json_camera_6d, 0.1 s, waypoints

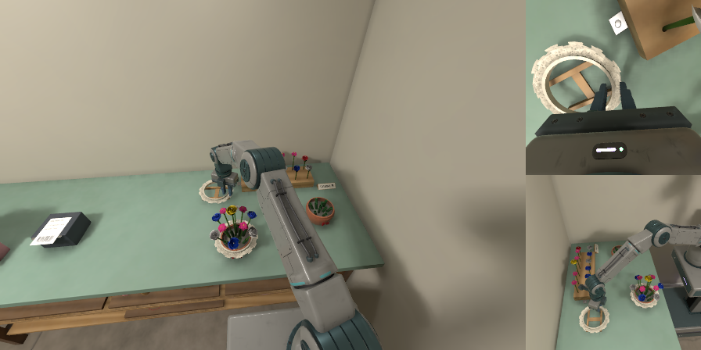R -168 82 965, 0 74 67, 95 21 -24, 23. Base. Camera 736, 0 -75 -67
{"arm": {"position": [-0.168, 0.082, 0.965], "rotation": [0.320, -0.634, 0.704, 0.947, 0.215, -0.238], "gripper": 0.023}, "base": [0.000, 0.000, 0.000]}

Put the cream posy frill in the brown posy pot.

{"arm": {"position": [-0.168, 0.081, 0.964], "rotation": [0.319, -0.636, 0.703, 0.948, 0.215, -0.236], "gripper": 0.023}, "base": [0.000, 0.000, 0.001]}
